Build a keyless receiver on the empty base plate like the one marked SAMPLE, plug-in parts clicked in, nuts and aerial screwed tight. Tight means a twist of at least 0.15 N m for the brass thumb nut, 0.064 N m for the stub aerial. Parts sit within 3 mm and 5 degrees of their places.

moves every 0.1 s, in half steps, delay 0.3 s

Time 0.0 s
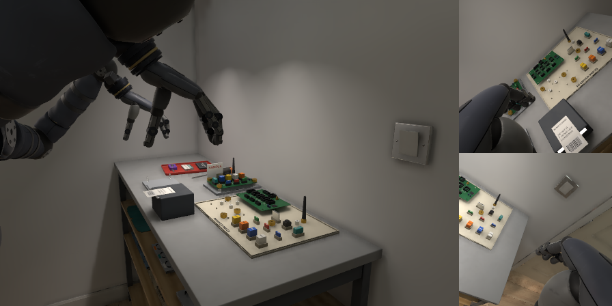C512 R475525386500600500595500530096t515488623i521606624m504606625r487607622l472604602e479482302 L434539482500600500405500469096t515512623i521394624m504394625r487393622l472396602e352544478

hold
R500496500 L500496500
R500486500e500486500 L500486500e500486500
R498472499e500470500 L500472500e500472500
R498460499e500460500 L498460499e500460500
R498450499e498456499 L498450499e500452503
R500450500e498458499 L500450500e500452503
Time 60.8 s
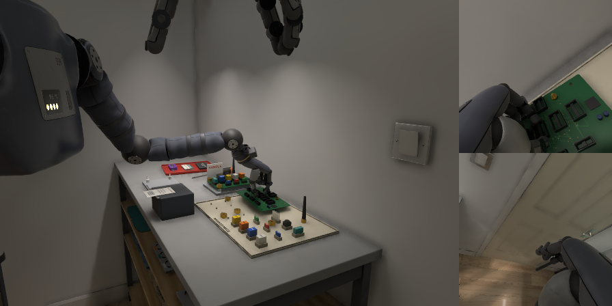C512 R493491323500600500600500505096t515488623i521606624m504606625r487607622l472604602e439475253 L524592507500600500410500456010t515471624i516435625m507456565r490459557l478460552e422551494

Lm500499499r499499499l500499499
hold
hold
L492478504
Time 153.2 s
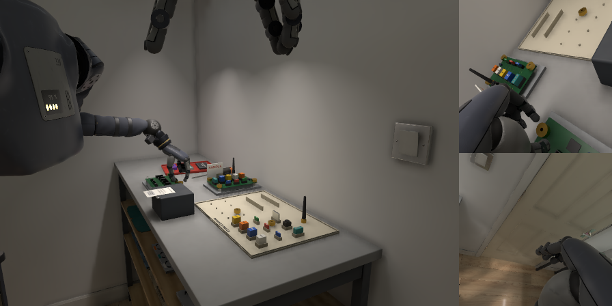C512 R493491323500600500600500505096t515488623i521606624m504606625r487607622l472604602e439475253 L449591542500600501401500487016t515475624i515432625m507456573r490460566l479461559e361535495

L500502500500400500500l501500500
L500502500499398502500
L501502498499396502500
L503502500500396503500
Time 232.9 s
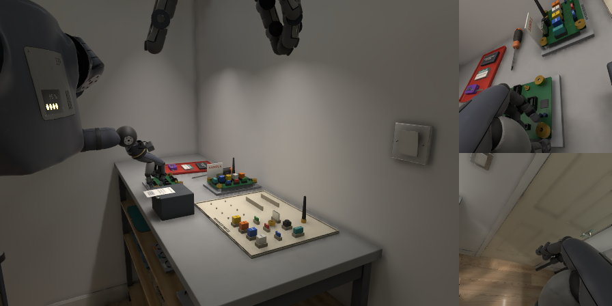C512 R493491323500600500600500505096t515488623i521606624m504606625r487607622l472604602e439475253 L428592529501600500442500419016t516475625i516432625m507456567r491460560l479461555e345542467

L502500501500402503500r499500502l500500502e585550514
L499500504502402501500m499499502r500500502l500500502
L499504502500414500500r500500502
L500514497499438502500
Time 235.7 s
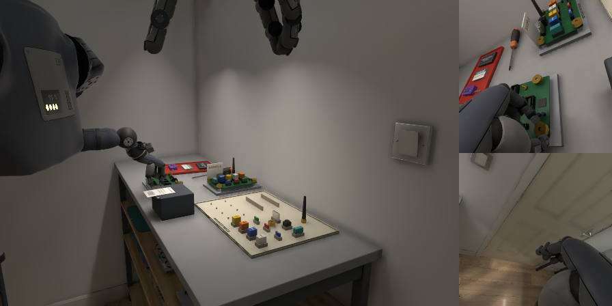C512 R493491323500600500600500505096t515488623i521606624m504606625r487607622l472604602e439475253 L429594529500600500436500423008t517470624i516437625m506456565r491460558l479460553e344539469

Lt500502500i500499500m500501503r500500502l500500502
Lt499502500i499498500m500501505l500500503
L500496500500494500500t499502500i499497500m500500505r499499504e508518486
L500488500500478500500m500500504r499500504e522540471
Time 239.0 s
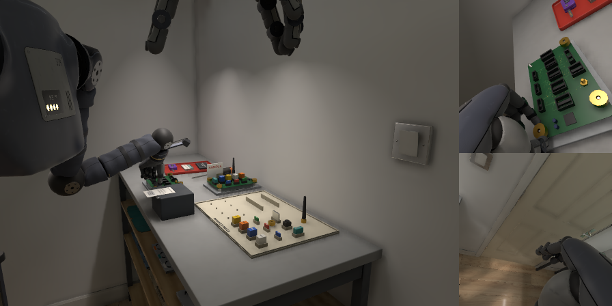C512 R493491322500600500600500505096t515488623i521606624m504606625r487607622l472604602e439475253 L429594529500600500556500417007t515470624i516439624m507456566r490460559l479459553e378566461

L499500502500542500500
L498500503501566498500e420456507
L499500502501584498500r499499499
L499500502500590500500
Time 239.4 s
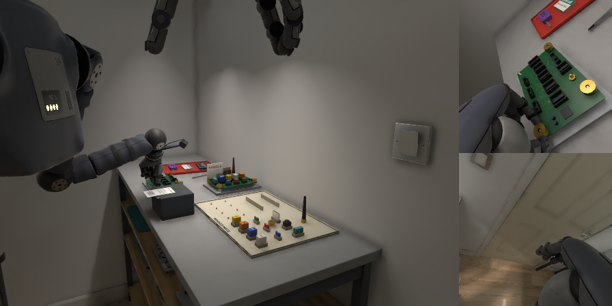C512 R493491323500600500600500505096t515488623i521606624m504606625r487607622l472604602e439475253 L429594529500600500534500406008t516470624i516439624m507456563r490459557l478459551e369562462

L499500502500592500500e409404541
L499500502498592499500e425408539
L499498502500574497500t500493498i501505498e458444519
L499498502501538498500t499500500i500501500e486484499
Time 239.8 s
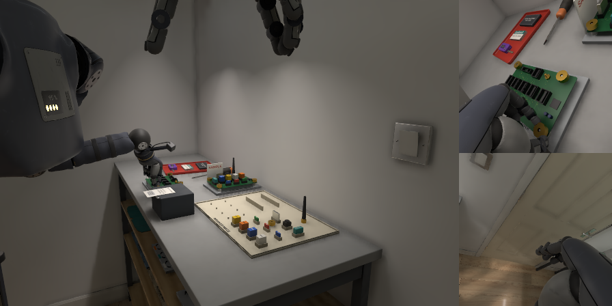C512 R493491322500600500600500505096t515488623i521606624m504606625r487607622l472604602e439475253 L429594529499600500473500404007t516469624i516439625m507455563r490458556l478459551e349546467

L499498502501512498500t500502500i500499500
Lt499503500i500498500
Lt499503500i500497500
hold
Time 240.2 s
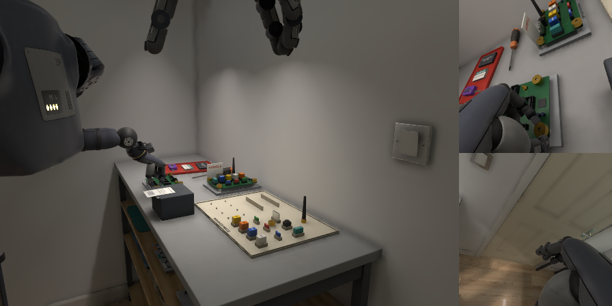C512 R493491323500600500600500505096t515488623i521606624m504606625r487607622l472604602e439475253 L429594529500600500436500423009t516470624i516437625m507455563r490458556l478459551e344539469

Lt500502500m500501503r500501502l500501502
hold
L500496500500492500500e509520484
L500488500500478500500i500499500e523542470
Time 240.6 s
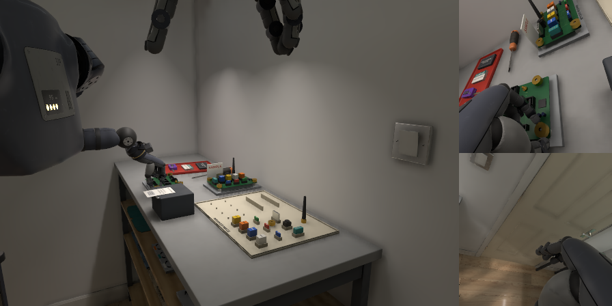C512 R493491323500600500600500505096t515488623i521606624m504606625r487607622l472604602e439475253 L429594529500600500435500424013t515473624i516435625m507455563r490458556l478459551e344539469

L500486500500458500500i500499500m500500502r500500502l501501502
L500492500500430500500i500498500m500500505l501502503e558568463
L500498500499412502500t499500500m500500504r500499504l501502503e575570474
L500500500499406502500r500500504l501501503e580560493
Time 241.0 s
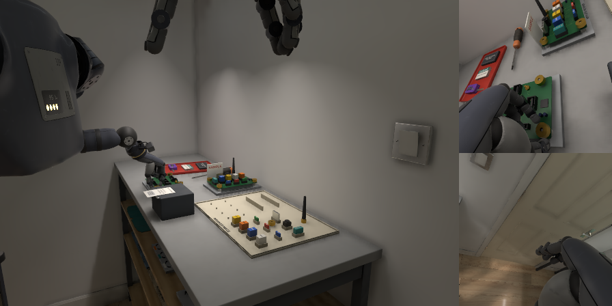C512 R493491323500600500600500505096t515488623i521606624m504606625r487607622l472604602e439475253 L428592529500600500445500416014t516474624i516434625m507456565r490459558l478460553e348547464

L500500500502406501500m500500502r500499503e579546515
L500500503502406501500m500500502r500500502
L499504502500416503500m500500502r500500502l500500501e594542508
L501514498499440502500m500500502
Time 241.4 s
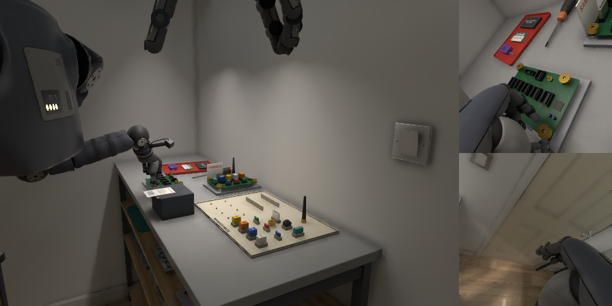C512 R493491323500600500600500505096t515488623i521606624m504606625r487607622l472604602e439475253 L428592529501600499498499400015t515474624i516432625m507457570r490459562l479462557e361557460

L501516498499464502500m500500502r500501501l500500501
Lm500500502r500501501l500499501
hold
hold
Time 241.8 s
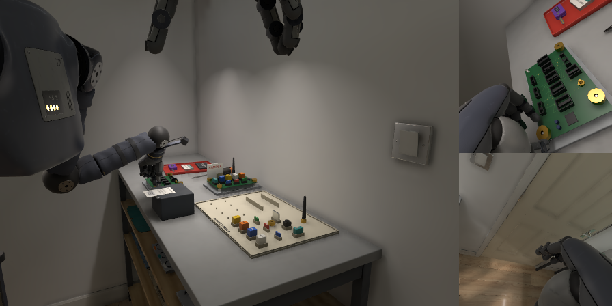C512 R493491323500600500600500505096t515488623i521606624m504606625r487607622l472604602e439475253 L428593529501600500558500418015t515474624i516432625m507457572r490459565l479462559e380566462

Lt500492500i499505500
Lt500489500i500510501
Lt500497500i500510500
Lt501497498i500500499
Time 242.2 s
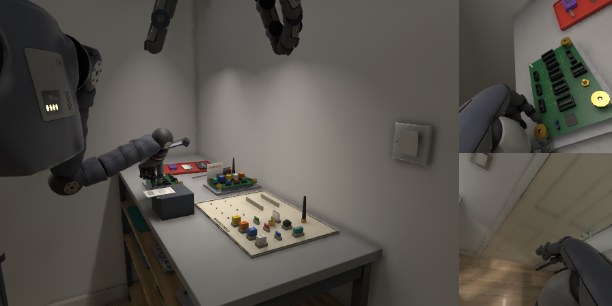C512 R493491323500600500600500505096t515488623i521606624m504606625r487607622l472604602e439475253 L428594529500600500561500420015t515474624i516432625m507457574r490460566l479461559e381566462

Lt502492497i501502497m500500498r500500498l500500498
Lt502486496i502506497m500500497r500500497l501500497
L499500502500516500500t501487497i501507498m500500497
L499500504500552500500t502487497i501508498m500500497r500500497l501499497
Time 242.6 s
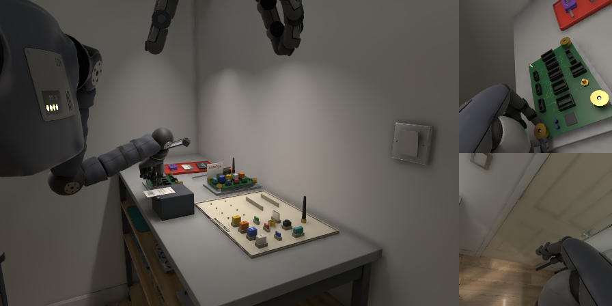C512 R493491323500600500600500505096t515488623i521606624m504606625r487607622l472604602e439475253 L428594529500600500560500420010t514472624i515438625m507457574r490460566l479461559e381566462

L499498504501580498500m500500497r500500497e401456505
L498498503501590498500m500500497l500500498
L498500503501592498500t500487497m500500497r500500497l500500498
L499498502501592498500m500500497l500500498e400414530
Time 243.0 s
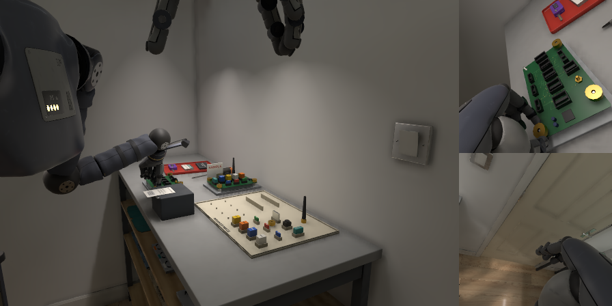C512 R494491322500600500600500505096t515488623i521606624m504606625r487607622l472604602e439475253 L429594529500600499538500408007t515470624i516439624m507457570r490460562l479460556e369562462

L499498502500592500500t498488496m500500497r500499497l500499498
L499500502500592500500e431410541
L499498502500574497500t499494498i501505498r500500499e462444521
L499496502500538497500t500500501i500501500m500500501r500501501l500501501e487482500
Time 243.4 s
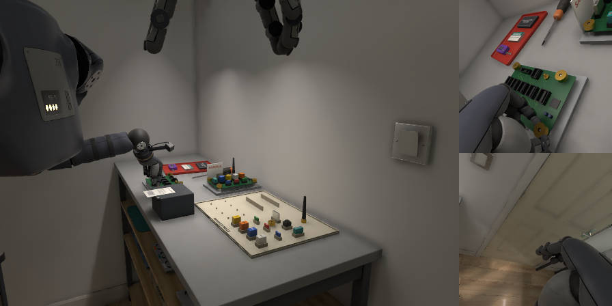C512 R493491322500600500600500505096t515488623i521606624m504606625r487607622l472604602e439475253 L429594529500600500479500402007t517469624i516439624m507456566r490460559l479460553e352550465

L499496502501512498500t500502501i500499500
Lt500503500i500498500
Lt500503500i500497500m500500501
hold
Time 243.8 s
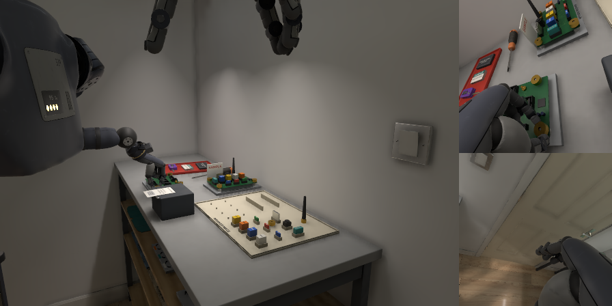C512 R493491323500600500600500505096t515488623i521606624m504606625r487607622l472604602e439475253 L429594529500600500434499425007t517469624i516437625m507456565r490460558l478460552e343537471

Lt499503500m500500503r500500502l501500502
Li500499500m500500505
L502496501500492500500e508520486
L500488500500478500500r500500502l500500502e520542470
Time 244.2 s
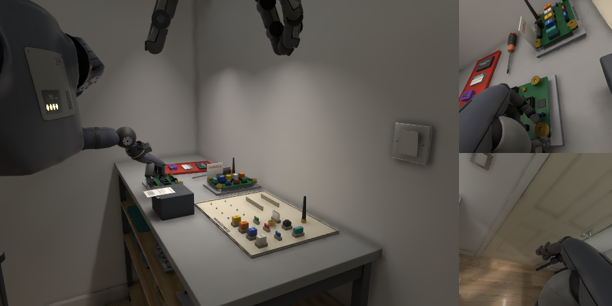C512 R493491323500600500600500505096t515488623i521606624m504606625r487607622l472604602e439475253 L428594529500600500433500426012t517473625i516434625m507457566r490460559l478460553e343537470

L500486500500456500500t499500500i499499501m499500502
L500492500500430500500m499500502r500500502l500501503e560574457
L500498500499410502500t499500500m500500502r500500502e575574471
L500502500499404502500m500500502r500500502l500500502e585566487
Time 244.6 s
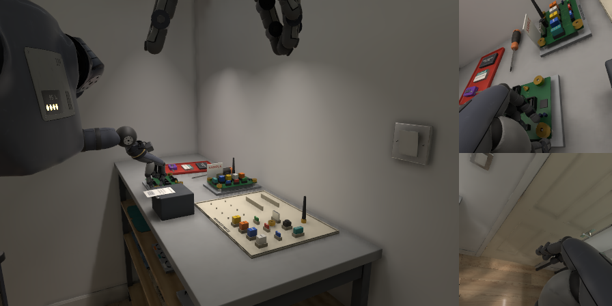C512 R493491323500600500600500505096t515488623i521606624m504606625r487607622l472604602e439475253 L428592529500600500443500418015t517475625i516433625m507457571r490460562l479460556e347545465

L502500501502402501500r500500502e585552507
L502500501502402501500l500500501e592546517
L499504502500414503500i500500499r500500502
L500514500499438502500
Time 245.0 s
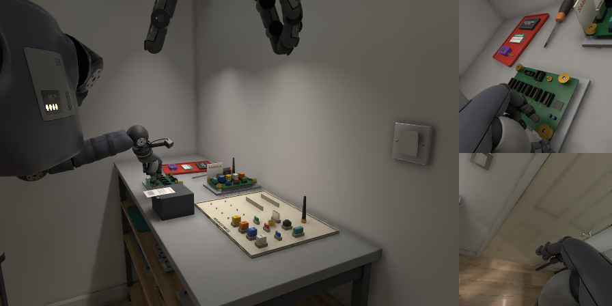C512 R493491323500600500600500505096t515488623i521606624m504606625r487607622l472604602e439475253 L428592529501600499506499400015t516475625i515432626m506457573r490460564l478461558e365559461

L501516498499464502500
hold
L500502500502498501500
hold
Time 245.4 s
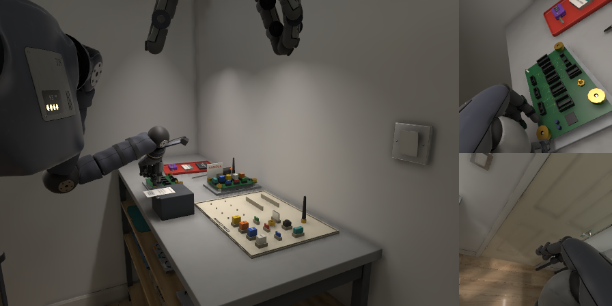C512 R493491323500600500600500505096t515488623i521606624m504606625r487607622l472604602e439475253 L428593529501600500555500417015t516475625i515432625m506457574r490460566l478461559e378566462

L500500500500500500500t499492500i500506501
Lt500489500i501510501
Lt500496499i501506500
Lt500496498i500500498m500500499r500499499
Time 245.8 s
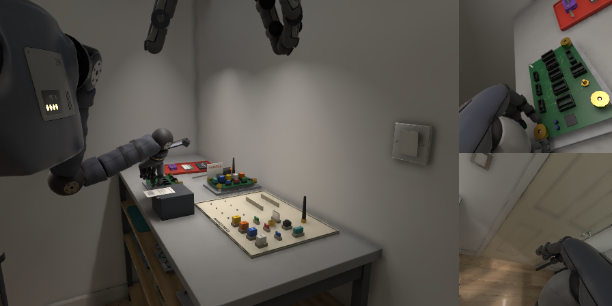C512 R493491323500600500600500505096t515488623i521606624m504606625r487607622l472604602e439475253 L428594529500600500561500420015t516475625i515432625m506457574r490460566l478461559e381566462

Lt501491497i501504497m500500497r500500497l501499498
Lt501487496i501507497
L499500502500516500500m500500497r500500497l501499497e474490505
L498500503500552500500t501486496i501508498m500500497r500500497
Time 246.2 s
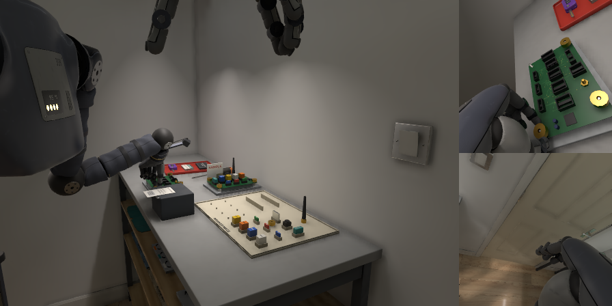C512 R493491323500600500600500505096t515488623i521606624m504606625r487607622l472604602e439475253 L429594529500600500561500420010t515472625i516438625m506457573r490460566l478461559e381566462

L498498503500582500500m500500497r500500497l500500498
L498498503500592500500m500500497r500500497l500500498e393442509
L498498503500592500500m500500497r500500497l500500498
L499498502501592498500m500500497l500499498e401414528
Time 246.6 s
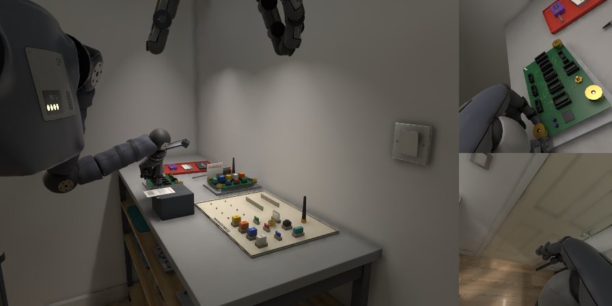C512 R493491322500600500600500505096t515488623i521606624m504606625r487607622l472604602e439475253 L429594529500600500538500408008t515470624i516439624m506457569r491460562l479460556e369561462

L499498502500592497500m500500497r499499498l500499498
L500500500498592499500e431410541
L499498502501574498500t500493498i501505498r500500499e462442524
L499496502501538498500t499500500i500501500m500500501r501501501l500501501e486482502
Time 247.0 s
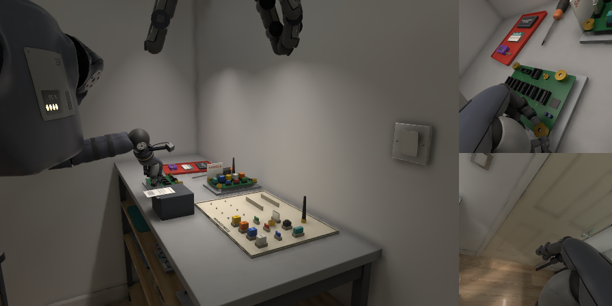C512 R493491323500600500600500505096t515488623i521606624m504606625r487607622l472604602e439475253 L429594529499600500470500405007t516470624i516439625m507456566r491460559l479459553e348544468

Lt500502500i500499500
Lt500503500i500498500
Lt500503500i500498500m500500501
hold
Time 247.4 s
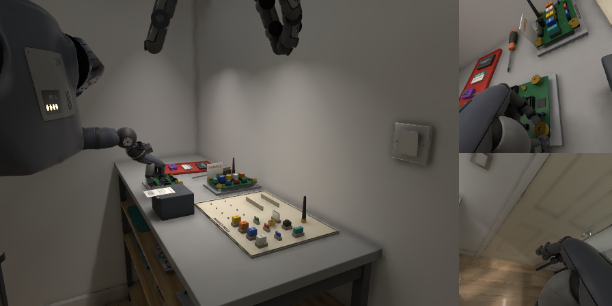C512 R493491323500600500600500505096t515488623i521606624m504606625r487607622l472604602e439475253 L429594529500600500433500425009t517471624i516437625m507456565r491460558l478460553e343537471

Li500498500m500500502r500500502l500500502
Lt499501500m500500504
L500496500500494500500m500500502e506518485
L500488500500478500500i499498500m500500502r499500502l501500501e520540467
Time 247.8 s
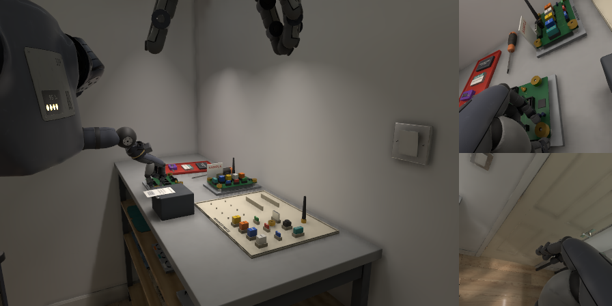C512 R493491323500600500600500505096t515488623i521606624m504606625r487607622l472604602e439475253 L429594529500600500433500425013t516474624i516435625m507457566r491461559l478460553e343537471

L500486500500456500500m500500502l500500502e537560458
L500492500500430500500i499499500r499499503e557576458
L500498500500410500500m500500502r500499503l500500502e577580465
L500500500500404500500i500499500m500500502r500500502e588570484
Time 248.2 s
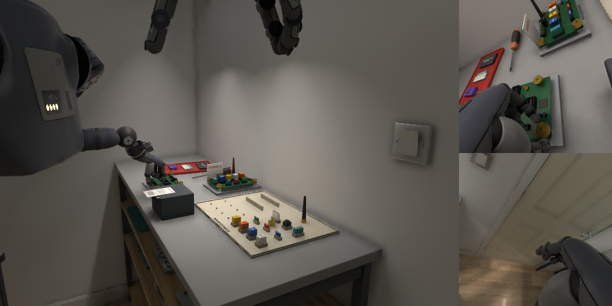C512 R493491323500600500600500505096t515488623i521606624m504606625r487607622l472604602e439475253 L428592529500600500443500418014t516474624i516433625m507457569r490461562l479460556e347545465

L500500500499402502500m500500502r500500502l500500501e593558500
L499500502499402502500m500500502l500500501e600550510
L502504501500414503500m499500502e590538513
L503514500500440503500e563522513
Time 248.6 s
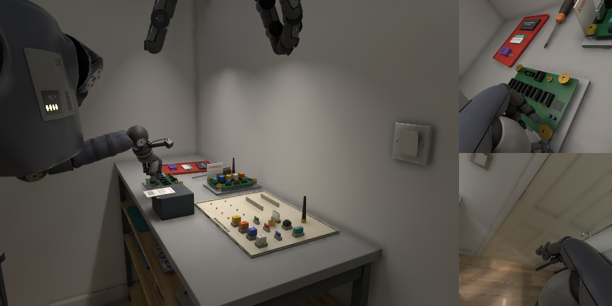C512 R493491323500600500600500505096t515488623i521606624m504606625r487607622l472604602e439475253 L428592529501600500496500400015t516474624i515432625m507457571r490460564l478460558e360557460

L500514500500464503500l501501501e535510507
L498508499
L500502500500496500500
hold
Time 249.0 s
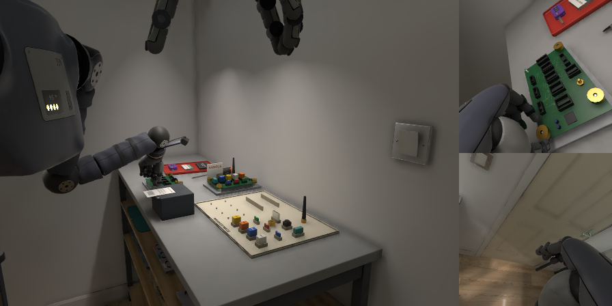C512 R493491323500600500600500505096t515488623i521606624m504606625r487607622l472604602e439475253 L428593529500600500557500418015t515474624i515432625m506457574r490460566l478460559e379566462

Lt500493500i500505500
Lt499489500i500510501
Lt499495500
Lt500498499i500499499
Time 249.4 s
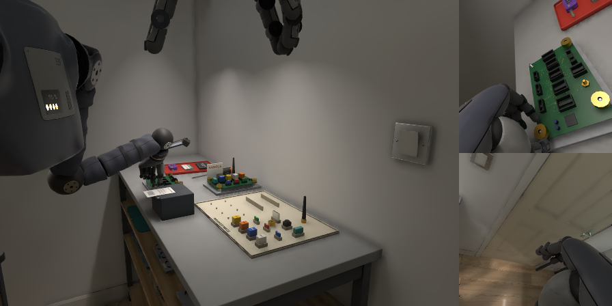C512 R493491323500600500600500505096t515488623i521606624m504606625r487607622l472604602e439475253 L428594529500600500561500421015t515474624i515432625m506457574r490460566l479461560e380566462

Lt501494498i501501498m500499499r500500499l500500499
Lt501491497i501503497m501500497r500500497l500500497
Lt501490497i500505498l501500497
Lt501490497i500505498m500500497r500500497
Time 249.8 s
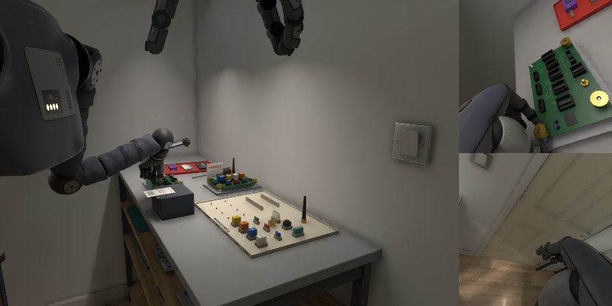C512 R493491323500600500600500505096t515488623i521606624m504606625r487607622l472604602e439475253 L429594529500600500561500421010t515472625i516437625m506457574r490460566l479461560e380566462

Lt502489497i501506498m500500497r500500497l501499497
Li501507498m500500497
Lm500500497r500500497l500500498
L498498503500506500500t501488497m500500497r500499497l500500498
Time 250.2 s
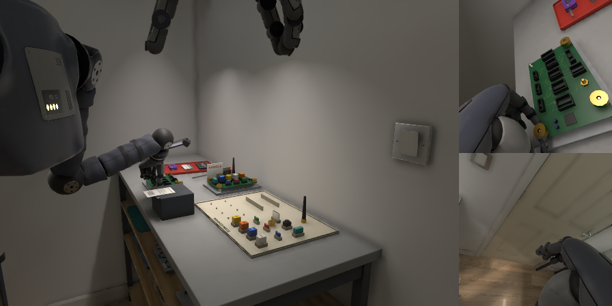C512 R493491323500600500600500505096t515488623i521606624m504606625r487607622l472604602e439475253 L429594529500600500561500421008t515471624i516439624m506456570r490460562l479461556e380566462

L498500503500516500500m500500497l500500498
L498500503500526500500m500500497r500499498l500499498
L499498502500528500500r500499498
L499498502501528498500m500499498l500499499
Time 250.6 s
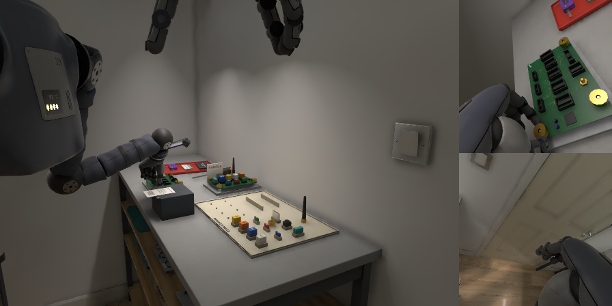C512 R493491323500600500600500505096t515488623i521606624m504606625r487607622l472604602e439475253 L429594529500600500558500418008t515471624i516439624m507456566r490460559l479460553e380566462

L498500503501530498500r499499499l500499499
L498500503500540500500m500499499r499499499e447474507
L499498502500562500500
L499498502500580500500t499489497r500498499
